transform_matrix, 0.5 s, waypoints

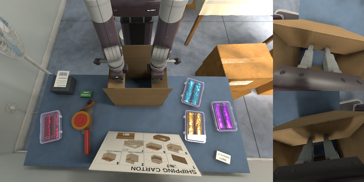R 405 -83 208, 0 0 -100, -100 0 0, 30. L 403 96 204, 0 1 -100, 100 0 0, 30. Base. Camera 703 13 825, -34 -2 -94, 0 100 -2
right matrix: -0.001 -1.000 0.003 0.405 -1.000 0.001 0.002 -0.083 -0.002 -0.003 -1.000 0.208; gripper: 0.030
left matrix: -0.004 1.000 0.005 0.403 1.000 0.004 0.008 0.096 0.008 0.005 -1.000 0.204; gripper: 0.030
base: 0.000 0.000 0.000

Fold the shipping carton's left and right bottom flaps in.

right matrix: -0.002 -1.000 0.007 0.405 -1.000 0.002 0.004 -0.101 -0.004 -0.007 -1.000 0.191
left matrix: -0.003 1.000 0.005 0.404 1.000 0.003 0.005 0.114 0.005 0.005 -1.000 0.187
